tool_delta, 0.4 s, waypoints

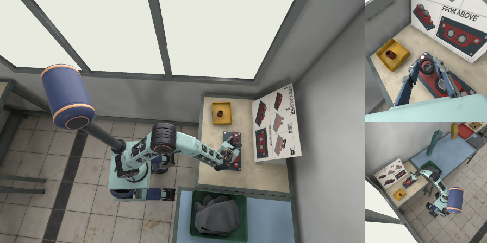R 252 1107 305, 42 71 56, 78 2 -62, 46. Camera 1212, -5 93 37, 100 5 0

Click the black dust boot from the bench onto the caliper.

R499499501500500500498
